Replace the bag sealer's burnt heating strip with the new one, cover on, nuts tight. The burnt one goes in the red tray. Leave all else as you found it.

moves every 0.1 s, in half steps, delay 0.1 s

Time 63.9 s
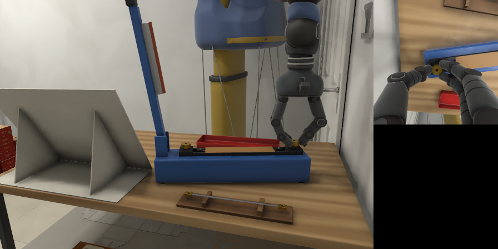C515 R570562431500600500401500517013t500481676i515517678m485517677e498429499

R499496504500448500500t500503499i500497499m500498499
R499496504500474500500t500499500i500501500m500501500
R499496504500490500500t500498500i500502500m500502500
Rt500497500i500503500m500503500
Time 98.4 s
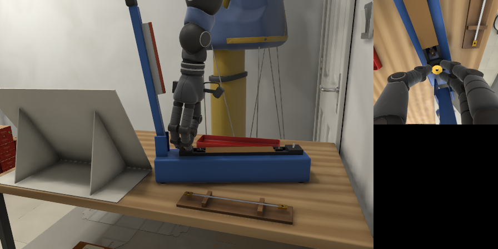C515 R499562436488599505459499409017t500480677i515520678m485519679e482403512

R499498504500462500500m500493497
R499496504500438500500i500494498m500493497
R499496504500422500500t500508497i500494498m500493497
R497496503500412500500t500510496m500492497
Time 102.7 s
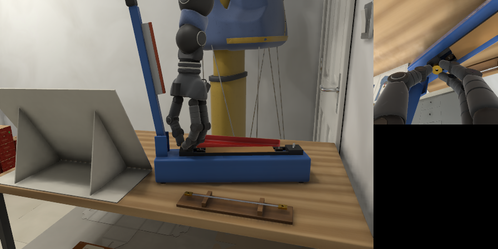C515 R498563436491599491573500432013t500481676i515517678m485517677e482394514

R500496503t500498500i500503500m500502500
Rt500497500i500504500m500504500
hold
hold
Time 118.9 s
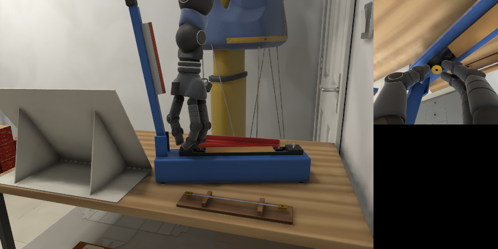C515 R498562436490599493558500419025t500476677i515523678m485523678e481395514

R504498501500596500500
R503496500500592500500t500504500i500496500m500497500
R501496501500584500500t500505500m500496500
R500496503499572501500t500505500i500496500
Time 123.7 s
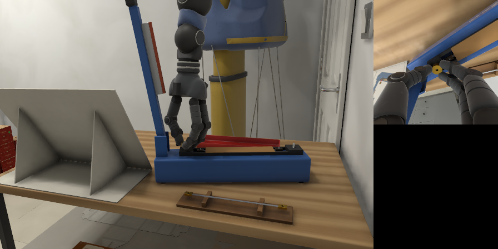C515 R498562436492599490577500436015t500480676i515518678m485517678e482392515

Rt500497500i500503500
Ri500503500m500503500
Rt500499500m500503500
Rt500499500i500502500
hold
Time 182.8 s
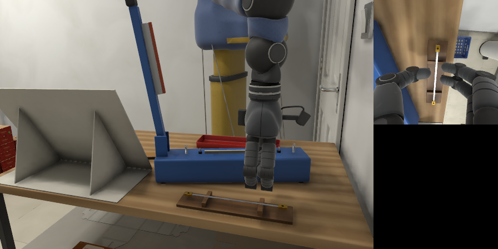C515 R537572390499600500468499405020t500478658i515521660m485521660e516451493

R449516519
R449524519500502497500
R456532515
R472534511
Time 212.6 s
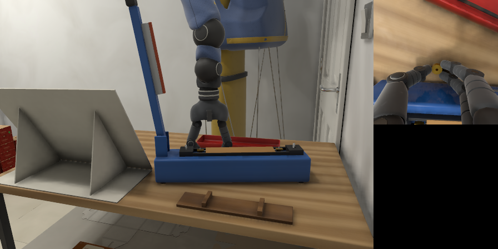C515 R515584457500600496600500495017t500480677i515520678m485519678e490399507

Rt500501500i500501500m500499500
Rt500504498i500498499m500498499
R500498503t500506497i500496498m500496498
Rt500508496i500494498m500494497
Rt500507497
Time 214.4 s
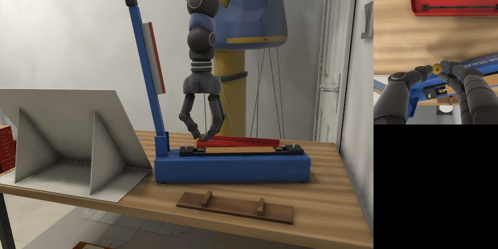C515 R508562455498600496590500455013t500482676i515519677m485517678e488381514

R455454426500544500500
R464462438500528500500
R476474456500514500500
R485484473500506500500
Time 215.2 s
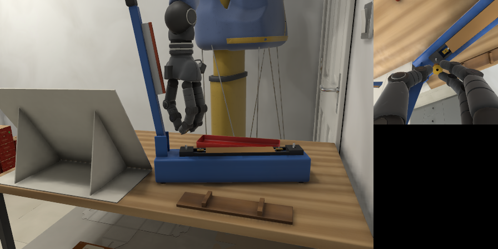C515 R497551435498600498567500426013t500482676i515519677m485517678e487382514

hold
hold
hold
R501508507
R503522511
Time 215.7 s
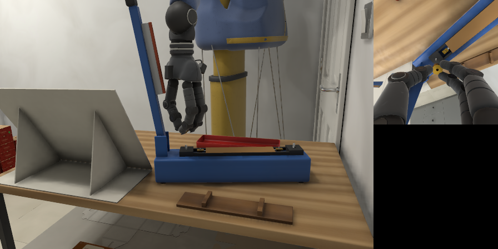C515 R497551435497600497567500426013t500482676i515519677m485517678e487382514

R503532511
R501534507
R500530506
R501520504
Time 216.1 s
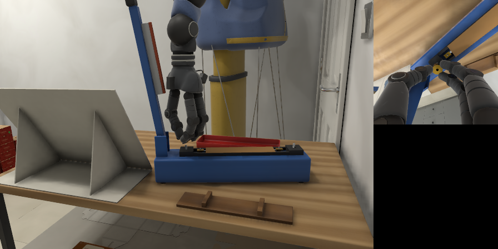C515 R497559436497600498567500426013t500482676i515519677m485517678e487387512

R500512503
R500510503500502500500
R500506503500506500500
R500500503499516499500
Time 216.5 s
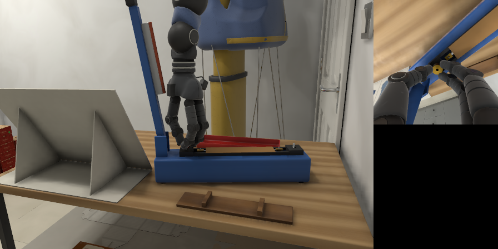C515 R497562436497600498566500425013t500482676i515518677m485517678e487390511

R500500503499540499500
R501500504500564500500
R501500504500582500500
R503500503500590500500
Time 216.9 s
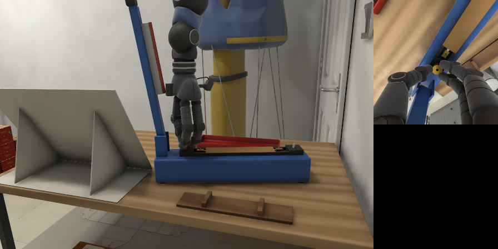C515 R498562436497600498536499407013t500482676i515518677m485516678e486392512

R503500503500584500500
R501500504500572500500
R501500504500548500500
R500500503500526500500
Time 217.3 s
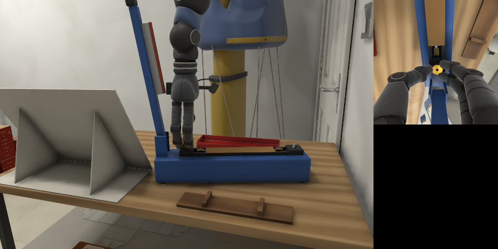C515 R498562436497600500479500402013t500482676i515518677m485516678e483395513

R500500503500512500500
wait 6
Rt500503499i500497499m500497499
Rt500501500i500499500m500499500
Rt500498500i500502500m500502500
Rt500497500i500503500m500503500
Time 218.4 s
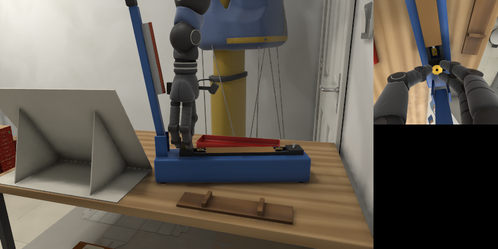C515 R498562436497600501472500404014t500481676i515518677m485516678e483396513

Rt500496500i500504500m500504500
Ri500503500
Rm500503500
Rt500499500m500503500
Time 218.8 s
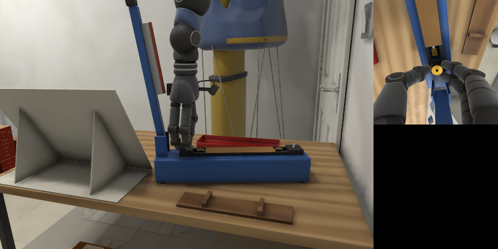C515 R498563436497600501472500404021t500477676i515522677m485520678e483396513

R500494503500478506500t500499500
R501492501501438516500t500499500
R504494501501408516500i500501500
R503496503500398508500
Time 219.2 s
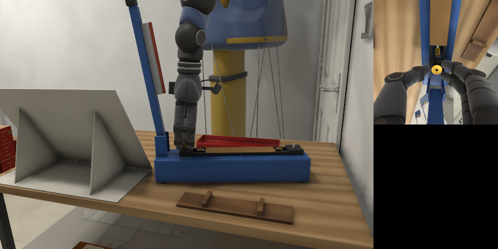C515 R498562436490600499502499400024t500476676i515522677m485523678e484396512

R497494503499400504500t500504500i500497500m500496500
R494496506499408501500i500497500
R496496504500428500500t500504500m500496500
R500496503500456500500t500504500i500497501m500496500
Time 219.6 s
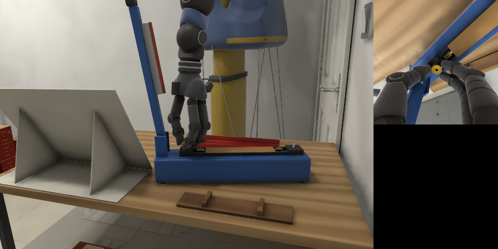C515 R498562436491599491567500426019t500479676i515521677m485520678e486390512

R501496501500482500500t500499500i500497501m500501500
R501496501500500500500i500496500m500501500
R500496503499522499500t500502500i500499500m500499500
R500498503499550499500t500508498i500497499m500495499
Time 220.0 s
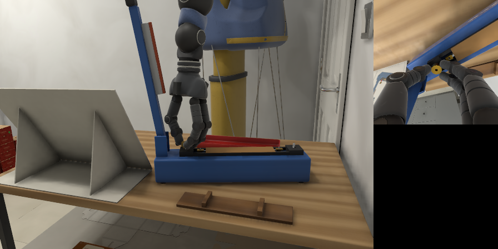C515 R498562436492599491574500433019t500478677i515518678m485520678e487388512

R501498501500570500500t500512496i500495498m500492498
R504496501500582500500t500512495i500493497m500492497
R504496501500590500500t500512495i500492497m500493497
R503496500500592500500m500493497
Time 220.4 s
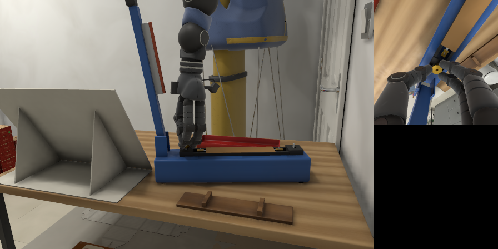C515 R498562436488599496529500404013t500481676i515517678m485516677e486393511

R503496500500588500500
R503494500499578499500
R501496501500560500500t500506498i500496499m500496499
R501496501500538500500t500501500i500499500m500499500
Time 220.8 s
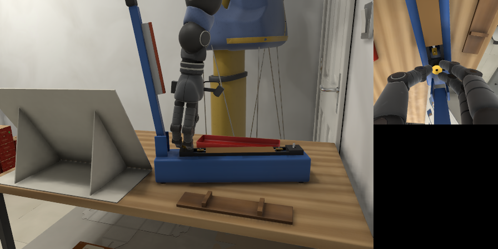C515 R498562436489599503469500405013t500481676i515517677m485516677e485398511

R501494501500518500500t500498500i500501500m500501500
Rt500497500i500503500m500503500
Rt500496500i500504500m500504500
R500496503t500497500
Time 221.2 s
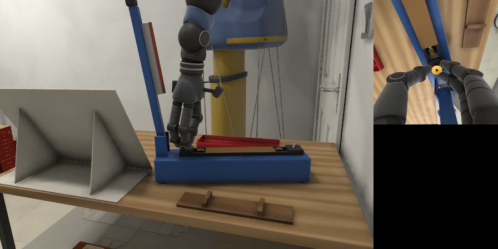C515 R499562436489599505457500410018t500478676i515519678m485518677e485400510

hold
hold
R499496504499486501500i500501500m500501500
R499496504499452501500i500501500m500502500
R499496504500424500500i500501500
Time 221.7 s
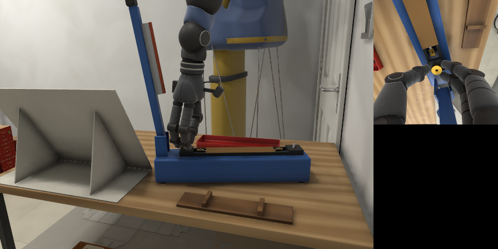C515 R499562436489599505461500408023t500476677i515522678m485521678e485400510

R497496506500412500500t500499500i500501500
R497496506500410500500m500501500
R497496506500408500500i500501500
R497498503500412500500t500505500i500495500m500496500
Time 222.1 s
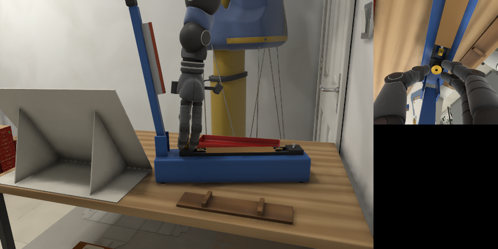C515 R498562436488599497522500403025t500475677i515523678m485523678e486394511

R497498503500422500500t500505500i500495500
R497496503500440500500t500505500i500495500
R499494504499464499500t500499500i500495500m500496500
R499496504499486499500t500499500i500500499m500496501
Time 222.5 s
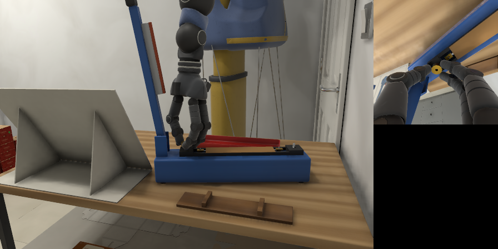C515 R498562436491599491572500431018t500478677i515519678m485519678e487389512

R500496503500502500500
R500496503500522500500t500505499i500497499m500499499
R500496503500548500500t500508498i500494499m500497498
R501498501500570500500
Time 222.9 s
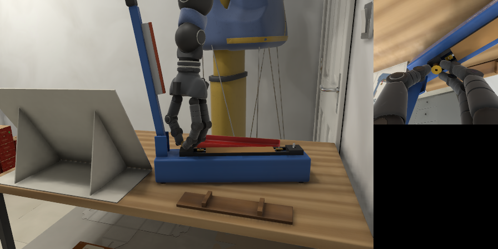C515 R498562436492599491572500430018t500478677i515519678m485518679e487389512

R503496503499584499500t500507497i500494498m500495498
R501496501500590500500t500508497i500493498m500494498
R501496501500592500500t500509496i500492497
R503496500500586500500t500510496i500491497m500493497
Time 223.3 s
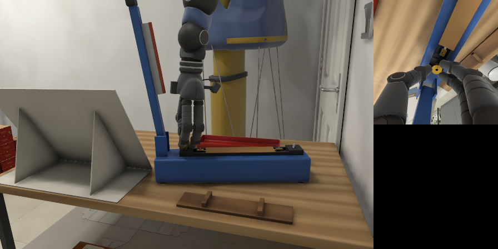C515 R498562436489599497520500402015t500480676i515518678m485517678e485394511

R501496501500576500500t500511496i500490497m500492497
R501496501500560500500t500506498i500495499m500496499
R501496501500536500500t500501500i500500501m500500501
R500496503500518500500t500498500i500502500m500502500
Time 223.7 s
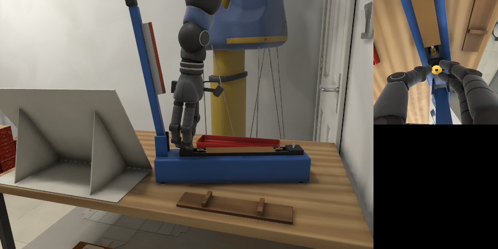C515 R499562436489599504464500407014t500480676i515517678m485517678e485399511

Rt500497500i500503500m500503500
Rt500496499i500504499m500504499
Rt500497500
R500496503t500499500i500503500m500502500
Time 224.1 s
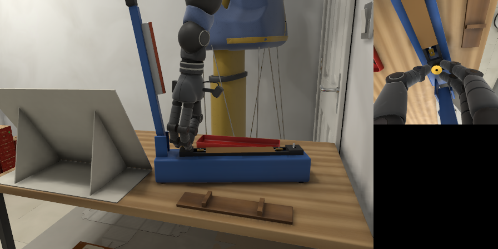C515 R499562436490599505457500410020t500477676i515520678m485520678e485400511

Rm500502500
hold
Ri500501500
Rt500499500
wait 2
R499496504499464501500
R499496504499430501500
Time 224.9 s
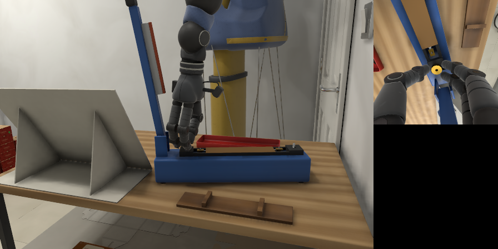C515 R499562436489599505457500410025t500475676i515523678m485523678e485400511

R497494506500414500500
R499496507500410500500
R497496506500408500500
R496496504500410500500t500504500i500496500m500497500
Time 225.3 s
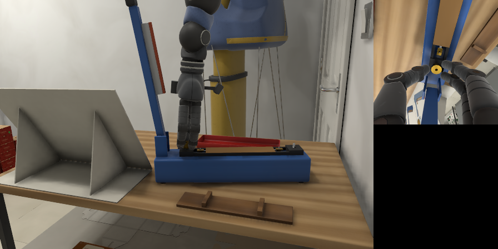C515 R498562436488599498516500401026t500475676i515523678m485523678e485394511

R497496503500418500500t500505500m500496500
R497496503499430501500i500496500
R499496504500454500500t500505500i500495500m500496500
R500496503500478500500t500499500m500496500
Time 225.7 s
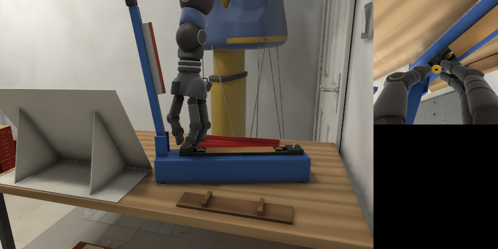C515 R498562436491599491570500429018t500479676i515520678m485520678e487389512

R500496503499496499500t500501500i500499500m500499500
R500496503499512499500t500507497i500496498m500497498
R500498503500538500500t500512495i500493497m500494497
R501498501500564500500t500513495i500492497m500492497
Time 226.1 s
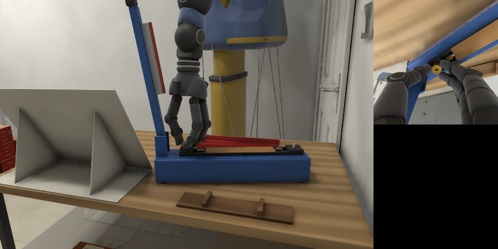C515 R498562436492599491574500433016t500479677i515518678m485518678e487388512

R504496501499580499500i500492497
R504496501499588499500i500492497
R503496500500592500500
R503496500500590500500
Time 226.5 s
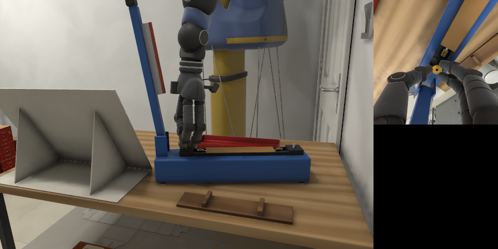C515 R498562436489599496527499404013t500482676i515517677m485516677e485393512

R503496500500582500500
R500496500500570500500t500508497i500494498m500496499
R500496500500548500500t500503499i500498499m500499499
R501496501500524500500t500499500i500501500m500501500
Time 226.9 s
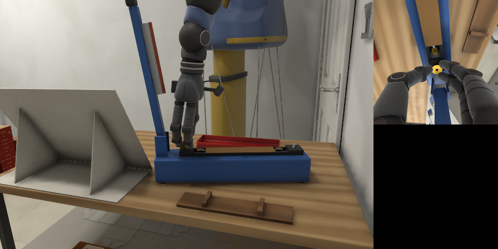C515 R499562436489599504468500405013t500481676i515517677m485516677e485399511

R500496503500510500500t500498500i500502500m500502500
Rt500497500i500504500m500503500
R500496503m500503500
hold
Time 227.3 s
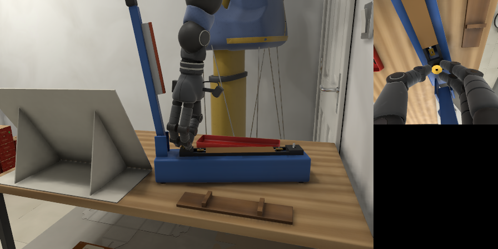C515 R499562436489599505457500410017t500479676i515519677m485518677e485400511

hold
R500496503500494500500t500499500i500501500m500502500
R499496504500464500500t500498500i500502500m500502501
R497496506500434500500m500502501
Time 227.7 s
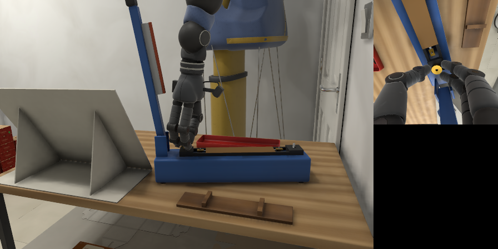C515 R499562436489599505458500409021t500477676i515521677m485521677e485400510

R497496506499416501500m500502501
R499496504499410501500
R499496504500408500500
R496496504500410500500t500503500i500497500m500496500
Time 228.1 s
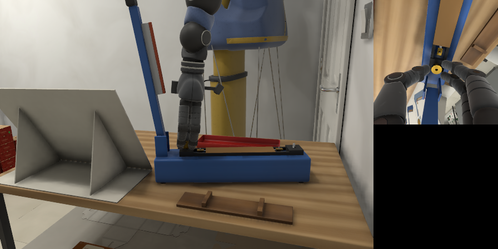C515 R498562436488599498516500401025t500476676i515523678m485523678e485395511

R496498504500418500500t500504500
R497496503500430500500i500496500m500495500
R500496503500454500500t500504500i500496500m500495500
R500496503499478499500t500499500m500496500
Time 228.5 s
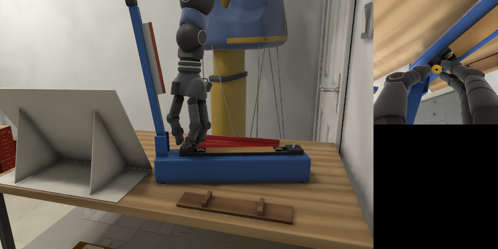C515 R498562436491599491570500429019t500479676i515521678m485519678e487389512

R500496503499496499500i500501500m500495500
R500496503500512500500t500504499i500498499m500498499
R500496503500538500500t500510497i500494498m500494497
R501496504499564499500
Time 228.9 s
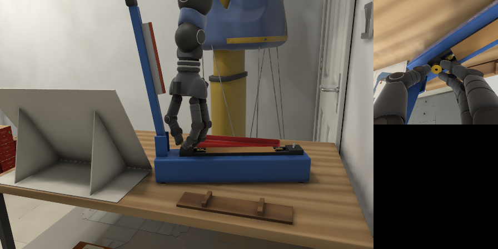C515 R498562436492599491574500433017t500478676i515519678m485517678e487388512

R503496503499580499500t500507498i500496499m500495498
R503496503500588500500t500507497i500495498m500494498
R503496500500590500500t500508497i500494498m500493498
R503496500500588500500t500509496i500493497m500492497
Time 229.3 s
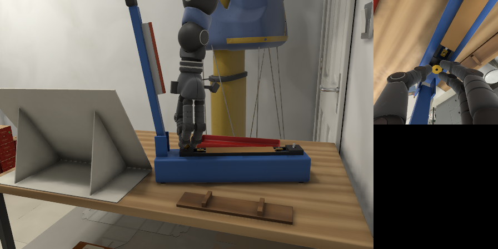C515 R498562436488599496527499404014t500480676i515518677m485517678e485393512

R501496501500582500500t500511496i500492498m500492497
R501496501500570500500t500508497i500494498m500494498
R501496501500546500500t500502499i500499499m500498499
R500496503500522500500t500499500i500501500m500501500
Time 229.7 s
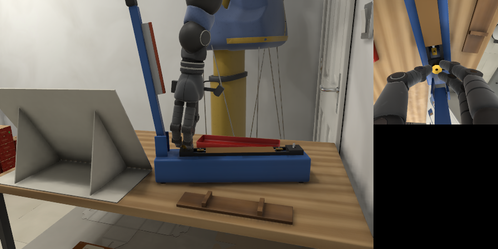C515 R498562436489599504467500406013t500481676i515517677m485516678e485399511

R500496503500508500500t500497500i500503500m500502500
Rt500496500i500504500m500503500
hold
Rt500499500m500502500
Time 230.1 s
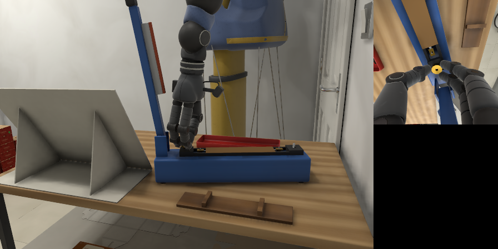C515 R499562436489599505457500410018t500478676i515519677m485518678e485400510

Ri500500501
Rt500499500i500500501m500503500
Ri500501501
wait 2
Ri500501500m500501500
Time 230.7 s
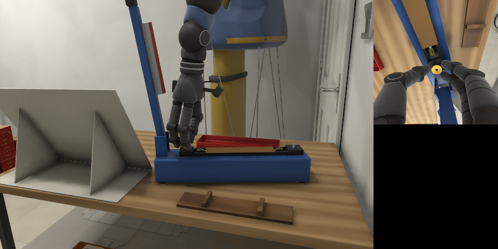C515 R499562436489599505457500410024t500475676i515522678m485523678e485400510

R500496503500496500500
R499496504500468500500
R499496504500436500500
R499496504500418500500
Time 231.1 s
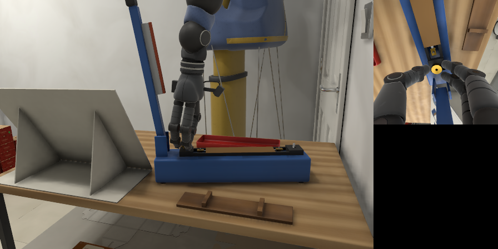C515 R498562436488599504473500404025t500475676i515523678m485523678e485399511

R499496507500414500500
R497496506499412499500
R496496504499414499500t500503500i500496500m500496500
R497496503500422500500t500504500i500495500m500495500
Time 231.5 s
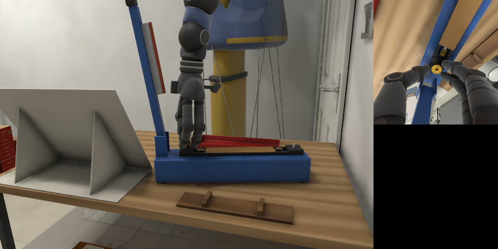C515 R498562436489599495537500407025t500475676i515523678m485523678e486393511

R497496503499432501500
R499496504500454500500t500504501i500495500m500495500
R500496503500478500500t500499500i500499500m500495500
R500496503499498499500t500499500m500499500
